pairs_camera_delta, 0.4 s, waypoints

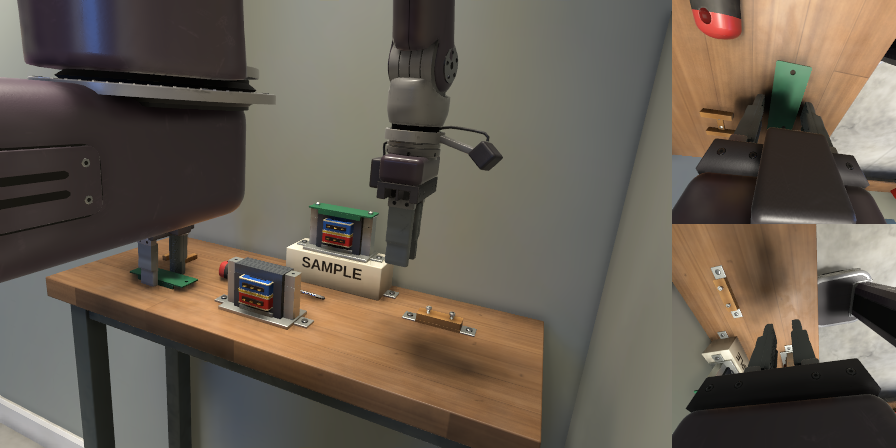R 83 35 566, -7 96 26, -42 21 -88, 24. L -298 83 777, -10 96 26, -41 20 -89, 54. Base. Camera 323, 7 -96 -27

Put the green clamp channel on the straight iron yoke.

R: position x=+0 y=+0 z=+0 | L: position x=-1 y=+2 z=+0 rotation rx=+0.1 ry=-0.1 rz=-0.1 grip=-23 | base forward=+0 left=+0 turn_left=+0.0
